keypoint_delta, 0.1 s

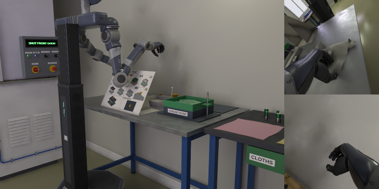R 120 34 2002, 37 71 60, 37 -71 60, 21, tips 15 29 124, 21 65 126, 4 65 126, -13 65 121, -27 68 109. L -208 395 2345, 0 100 0, 26 0 97, 36, tips 15 -21 124, 21 -72 125, 4 -72 125, -13 -71 122, -27 -73 109. Base. Camera 1270, 0 17 99, 100 1 0

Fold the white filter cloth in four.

R500500501499503496502497502t500499500i500501500m500500500r500500500l500499500 L500505500497499492500499505t500496500i500504500m500504500r500506500l499505500 B500500500
